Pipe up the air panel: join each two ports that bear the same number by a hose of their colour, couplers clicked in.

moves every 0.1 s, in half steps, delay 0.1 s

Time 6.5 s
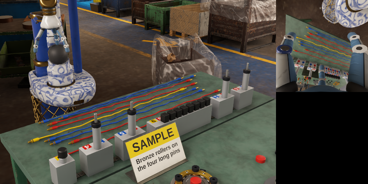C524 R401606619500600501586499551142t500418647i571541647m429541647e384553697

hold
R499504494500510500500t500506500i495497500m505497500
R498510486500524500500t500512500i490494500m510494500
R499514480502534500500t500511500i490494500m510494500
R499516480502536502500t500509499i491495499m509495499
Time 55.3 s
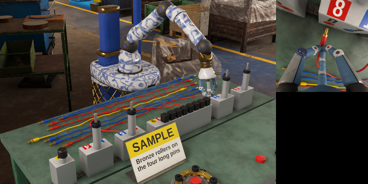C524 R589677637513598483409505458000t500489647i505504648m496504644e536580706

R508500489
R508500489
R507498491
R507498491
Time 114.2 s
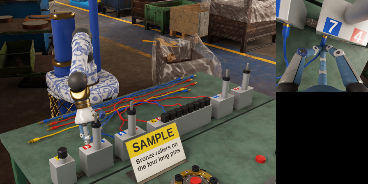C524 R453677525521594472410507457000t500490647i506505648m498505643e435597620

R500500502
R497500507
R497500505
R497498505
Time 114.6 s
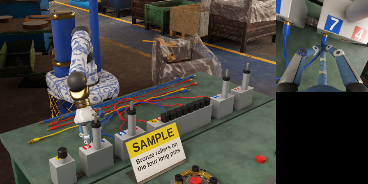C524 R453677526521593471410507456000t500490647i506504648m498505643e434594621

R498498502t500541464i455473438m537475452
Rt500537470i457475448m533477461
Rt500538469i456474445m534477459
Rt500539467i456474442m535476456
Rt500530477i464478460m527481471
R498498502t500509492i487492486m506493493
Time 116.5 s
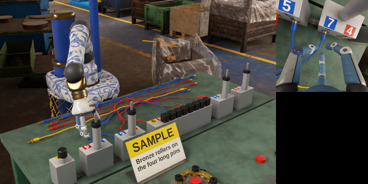C524 R450666529523593472412507454024t500480647i517510647m483510647e432587626

R486452583502476502500
R517476589502474502500
R545496587502474502500
R563506586503472504500
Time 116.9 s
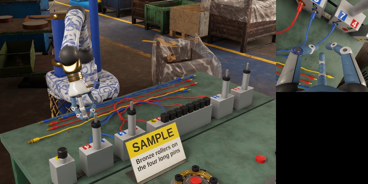C524 R446656544525593475419506442023t500480647i517510647m483510647e427573639

R568508583503472504500
R568510581502474502500
R568510581502474502500
R568508579502472502500
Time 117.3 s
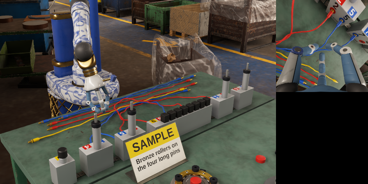C524 R462657565528594481434505425023t500480647i517510647m483510647e430565649

R570508579502472502500
R568510579502474502500
R568510579500474502500
R568510579500474502500
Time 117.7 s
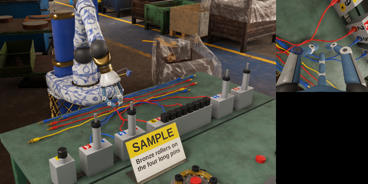C524 R477660583530595488451504413023t500480647i517510647m483510647e432562657

R568508581500474502500
R566508579500474502500
R568508579502472502500
R568510579502472502500
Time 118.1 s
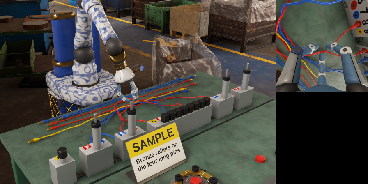C524 R490661599530595492467503406023t500480647i517510647m483510647e436559663

R568510579500474500500
R568508579500474500500
R568508579500474502500
R568510579498474502500
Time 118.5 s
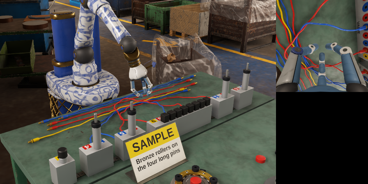C524 R507664619529596499489503401023t500480647i517510647m483510647e440559666

R568510581498474500500
R568508581500474500500
R568508579500474500500
R568510579500474500500
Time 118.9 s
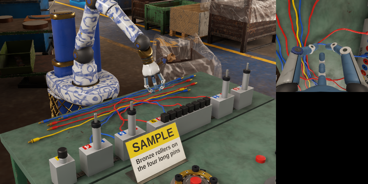C524 R522666637527596504509501400023t500480647i517510647m483510647e447561668

R568510579500474500500
R568510581500474500500
R568512581498474500500e546522497
R568518577498474500500e552528499
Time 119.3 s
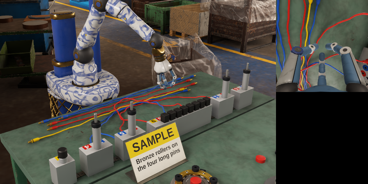C524 R536668652526596508527501404023t500480647i517510647m483510647e456564669

R563526572500474500500
R549534560500480498500
R534532542500490498500
R517520520
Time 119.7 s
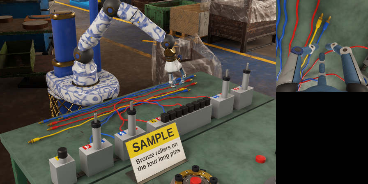C524 R551674670523597512546500411023t500480647i517510647m483510647e468571669

R505506505
hold
hold
R511510507
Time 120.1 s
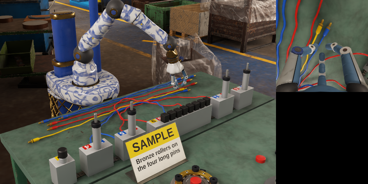C524 R553677673523597512547500412023t500480647i517510647m483510647e470572669

R524522511
R526536512
R520544511
R511538507
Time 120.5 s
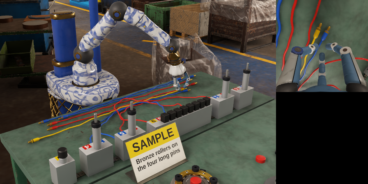C524 R557682675523597512547500412023t500480647i517510647m483510647e475576670

R504528501
R500514500
R500508502500498500500
Rm496501502
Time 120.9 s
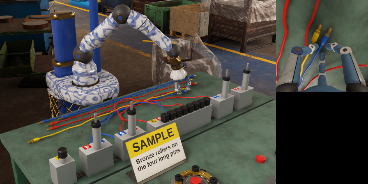C524 R558687675523597512547500412021t500480647i517510647m486509645e478579669

Rm495502503
Rt500502500i498499500m497501503
Rt500505500i496498500m500499502
R500508502i496498500
R500510502t500505500i496498500m500499502
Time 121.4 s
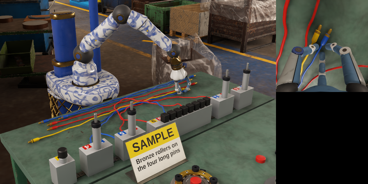C524 R558687676523597512548500412019t500482646i516509647m487508645e478579669

R500510500t500504500i496497500m500499502
Rt500504500i496497500m500499502
Rt500504500i495497500m501499502
Rt500505500i495497500m501498502
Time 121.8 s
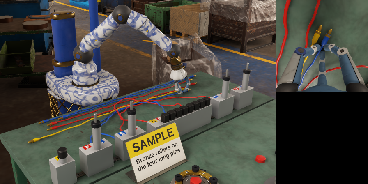C524 R558687676523597512548500412010t500486647i512507647m490507645e478579669

Rt500506500i495497500m502498501
Rt500506499i495496499m503497500
Rt500502499i494495499m499499500
Ri493495498
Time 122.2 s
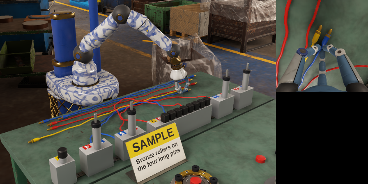C524 R558687676523597513548500412006t500488648i508506648m491506647e478579669

Rt500504498i496497498m500499500
R500502500t500521489i477486482m521487486
R500488500t500536474i461477457m537478463
R499468496t500544460i454473434m543474442
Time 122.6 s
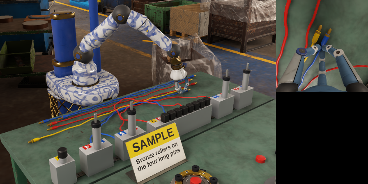C524 R558687676523597513548500412004t500488648i506504648m492506646e478579669

R497452492t500540466i456474443m535477455
R496450486t500536472i459476453m531479464
R496458484t500531478i464479463m527481473
R497476490t500526484i469482472m521484481
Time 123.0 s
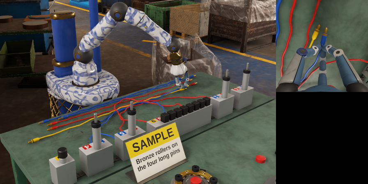C524 R558678674523597512548500412000t500489647i506504648m498505643e474575670

Rt500524485i471483475m519485483
hold
hold
R479486481502514500500
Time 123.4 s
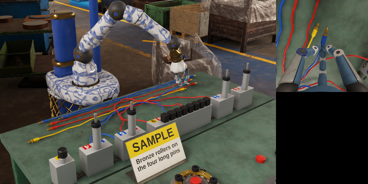C524 R558675673523597512548500412000t500489647i507504648m498505644e473574670

R460474463502526500500
R449468453502530500500
R447468451504532501500
R444472447504532501500
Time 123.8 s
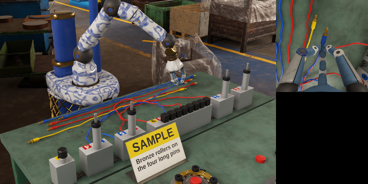C524 R551671666525596510533501406000t500489647i507504648m498505644e466569670

R444474445504532499500
R444478445504534499500
R442482446504534501500
R442486448502532502500
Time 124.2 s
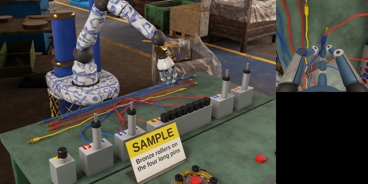C524 R538665654528596506508504400000t500489647i507504648m498505644e455563671

R442488446502534500500
R442490446504534499500t500529481i466480468m524483477
R439494444504532499500t500533477i462478461m528481471
R441496444502532498500t500536472i459476453m531479464
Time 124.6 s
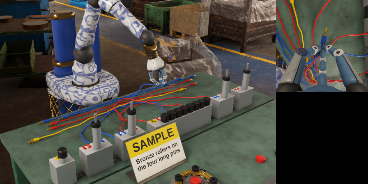C524 R525662642529596502482507402000t500489647i507504648m498505644e446559673

R442498446502534498500t500539468i457475446m534477458
R442500446502534500500t500542463i455474438m537475451
R443502443502532500500t500543461i454473434m538475448
R447502439502532498500
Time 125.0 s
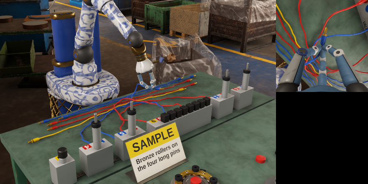C524 R512662630531595496458510410000t500490647i506504648m498505643e440557674

R452504436502534498500
R460506433502534498500t500542462
R468508430502532498500
R483512426500532498500
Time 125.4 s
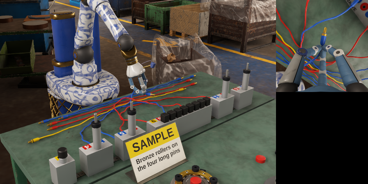C524 R503662617531595491439512422000t500490647i506504648m498505643e438557672

R503516425499534496500
R522522428499534496500
R535524432499532496500
R541530436499530496500
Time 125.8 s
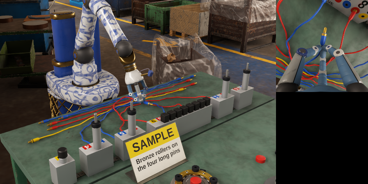C524 R501666601530594484422515440000t500490646i506504648m498505643e444561664

R540536440497526496500e544538457
R535540451498516498500
R527536464
R516520482
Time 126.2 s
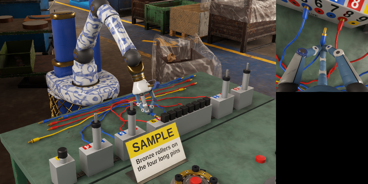C524 R509673587528594478411516457000t500490646i506504648m498505643e454569654

Rt500541464i455474438m537476451
Rt500537470i458475448m533477460
R500500500t500533476i461478458m529480469
Rt500528482i466480468m524483477
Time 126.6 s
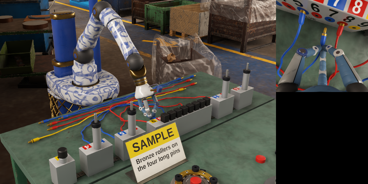C524 R512677583528593477411516458000t500490647i506504648m498505643e456572652

R504500497500504498500t500523486i471483475m519485483
R509502491501514494500
R512502486501514494500
R512502484
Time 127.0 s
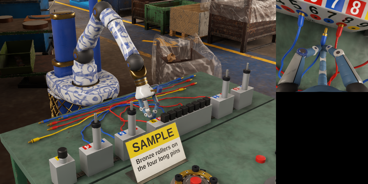C524 R513677582528593476409518463000t500490647i506504648m498505643e456572652

R510500486
R508498489
R507500491
R508500489
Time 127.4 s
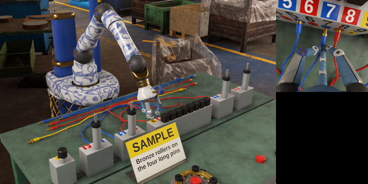C524 R515677579529593476408519465000t500490647i506504648m498505643e458574650

R508500489
R508498489t500526484i469481471m522484480
Rt500530480i464479464m526481474
R503502493t500533476i461477457m530479468
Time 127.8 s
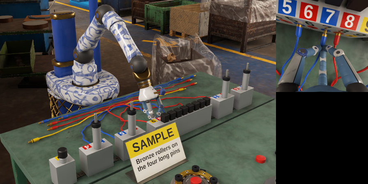C524 R516677578529593476408519465000t500490647i506504648m498505643e459576649

Rt500536471i458475449m533477461
Rt500539467i456474442m535475455
Rt500542462i455473434m537474448
R505498493
R508498487
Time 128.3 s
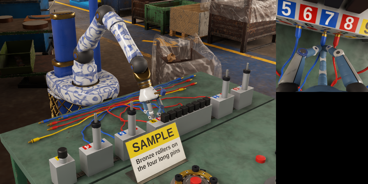C524 R517677577529593476408519465000t500491646i506504648m498505643e460576649

R512500482
R515502478t500541462
R517502477
R514500482
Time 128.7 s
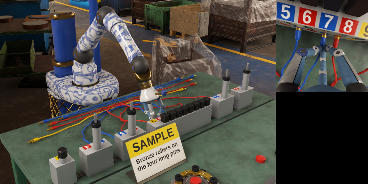C524 R518678576528593477408519465000t500491646i506504648m498505643e461578647

R512498484
R512498484498502498500
R507498489
R502500498
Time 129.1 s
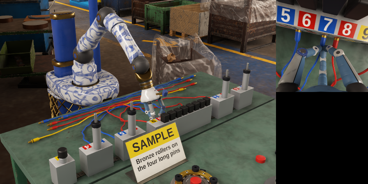C524 R518677575528593477408519465000t500491646i506504648m498505643e461578647

R498500502
R495500505
R497500505
hold
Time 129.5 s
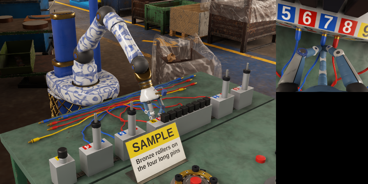C524 R518677576528593476408519465000t500491646i506504648m498505643e460577648

Rt500538468i457474444m535476457
Rt500534475i460476455m531478466
Rt500530479i464479463m527481473
Rt500526483i468481469m523483478
R498498502t500511492i484490485m508492492
Rt500495498i504502496m491502501
